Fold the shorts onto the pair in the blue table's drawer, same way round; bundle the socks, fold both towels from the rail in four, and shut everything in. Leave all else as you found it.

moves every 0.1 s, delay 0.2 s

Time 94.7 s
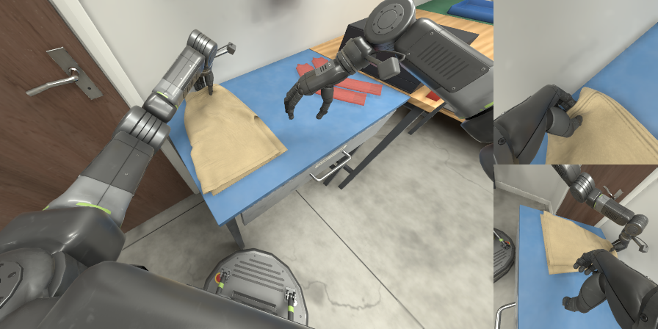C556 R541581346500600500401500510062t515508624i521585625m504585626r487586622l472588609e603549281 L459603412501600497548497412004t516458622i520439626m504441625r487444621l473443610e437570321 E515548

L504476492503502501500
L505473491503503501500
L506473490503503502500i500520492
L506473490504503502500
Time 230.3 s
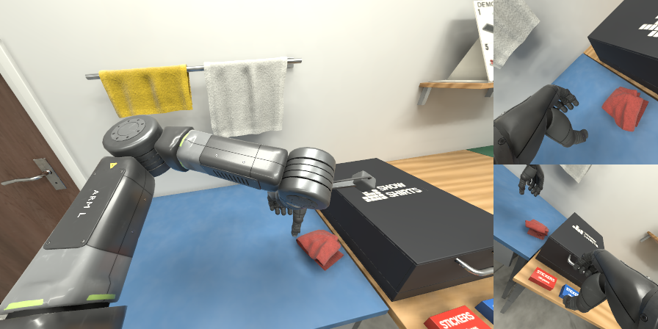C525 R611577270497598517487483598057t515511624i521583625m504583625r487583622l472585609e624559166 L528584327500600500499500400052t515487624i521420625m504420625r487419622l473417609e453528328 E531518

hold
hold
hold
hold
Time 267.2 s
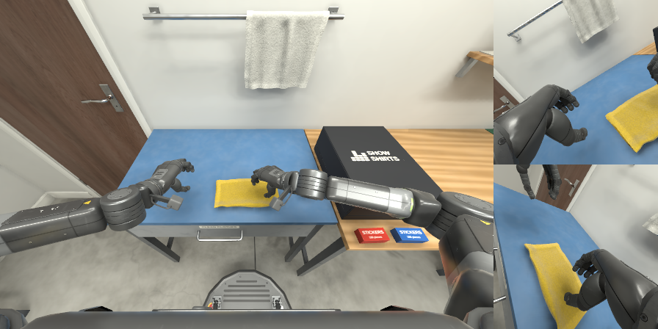C549 R516630335481597513438478575046t515516624i521577625m504577625r487578622l472580610e615585286 L453614334521589541493543410047t515484625i521423626m504422626r488422622l472420610e370568260 E500548

R473502506498484493500 L482483508500502500500
R473501506498485494500 L482483508
R473501506498484494500 L482482508500502500500
R473502506498484493500 L483482507
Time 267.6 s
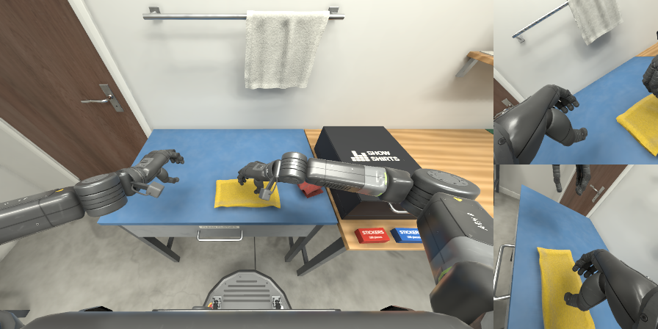C549 R504630338490599505419489557046t515516624i521577625m504577625r487578622l472580610e605580298 L444606338522589539490542410047t515484625i521423626m504422626r488422622l472420610e368561253 E500548

R474501505499485493500e467487521 L483482508501501500500
R473501505499484494500e464488519 L483482508501502501500
R473501506499484494500 L482483508
R474502506498484494500 L483482508500502500500
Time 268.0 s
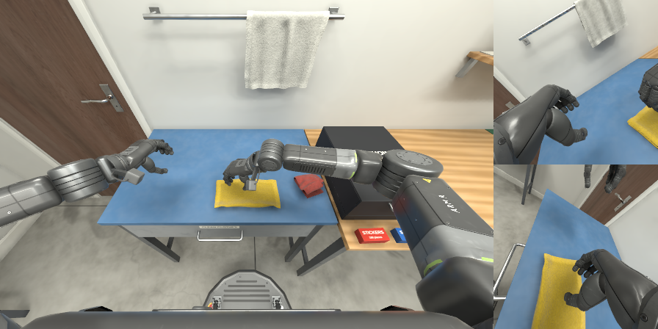C549 R492632340499600501407499537046t515516624i521577625m504577625r487578622l472580610e592575308 L437599342523589539489542410047t515484625i521423626m504422626r488422622l472420610e366557247 E500548

R474502505498485493500 L483482508
R474501505499485493500 L483482507500501500500
R475500504499485494500 L484483506500501500500
R484500502499490497500 L490489504
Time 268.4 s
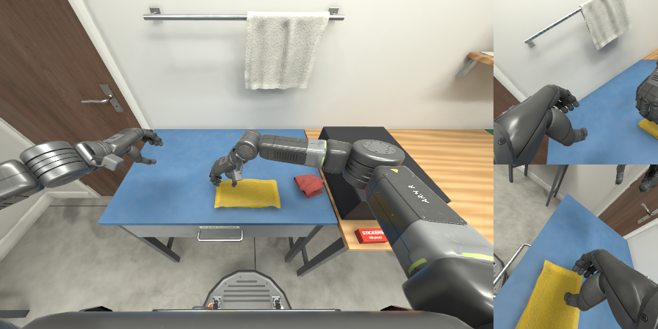C549 R481633343509600499401509514046t515516624i521577625m504577625r487578622l472580610e575572314 L429592345524589538486542410047t515484625i521423626m504422626r488422622l472420610e366554243 E500548

hold
L502498499
hold
hold
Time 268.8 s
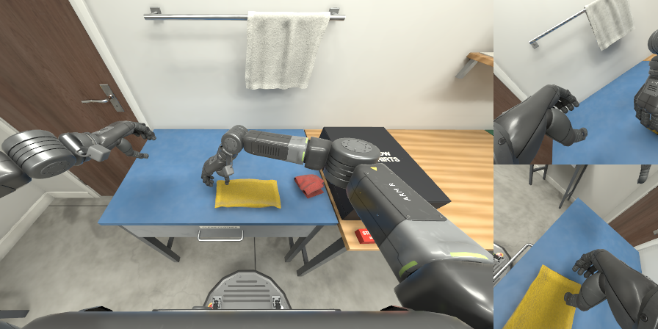C549 R476633344514599499401514502046t515516624i521577625m504577625r487578622l472580610e564572315 L425589347524589538485542410047t515484625i521423626m504422626r488422622l472420610e366554242 E500548

hold
R500498498
L501499498
hold
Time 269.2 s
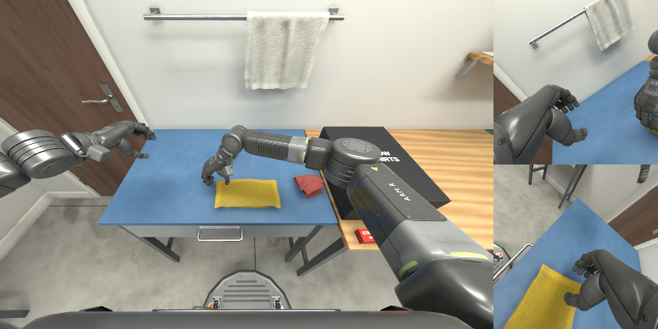C549 R475633344514599499401514503046t515516624i521577625m504577625r487578622l472580610e564573315 L425588347524589538485542411047t515484625i521423626m504422626r488422622l472420610e366554242 E500548

hold
hold
hold
R494509497500499501500t500503500r500498500l500497500
R488520494500498502500t501508499i500497500m500498500
